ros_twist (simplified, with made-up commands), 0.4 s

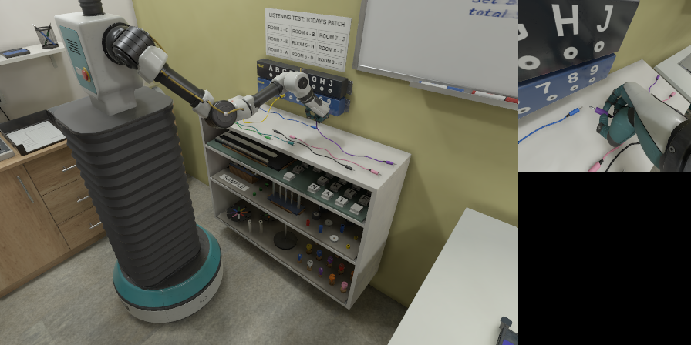R 584 -479 934, 21 27 -94, 56 -82 -12, 0, tips 18 36 106, 19 56 108, 6 46 63, -10 43 55, -22 42 51. Base. Camera -459 -1155 1549, 58 57 -58, 68 -73 -3

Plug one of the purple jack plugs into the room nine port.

twist: {linear: {x: 0.010, y: -0.024, z: 0.045}, angular: {x: -0.13, y: -0.16, z: -0.87}}
gripper: {position: 0.000}
thumb: {thumb_x: 0.000, thumb_y: 0.007, thumb_z: -0.007}
index: {index_x: 0.001, index_y: -0.006, index_z: -0.006}
middle: {middle_x: 0.000, middle_y: 0.000, middle_z: 0.000}
ring: {ring_x: 0.000, ring_y: 0.000, ring_z: 0.000}
little: {little_x: 0.000, little_y: 0.000, little_z: 0.000}
cmd_vel: {linear: {x: 0.000, y: 0.000}, angular: {z: 0.000}}
